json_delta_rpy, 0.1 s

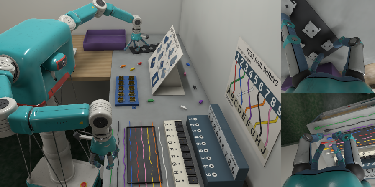R 523 -451 167, -1 0 -100, 68 73 0, 33, tips 0 -23 123, 22 0 123, 0 23 123, -23 0 123. L 348 727 29, 1 0 -100, 54 -84 0, 36, tips 0 25 111, 96 0 109, 0 -24 111, -90 0 114. Base. Camera 761 -992 870, -17 80 -58, 97 22 2

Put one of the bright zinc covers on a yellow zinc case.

{}
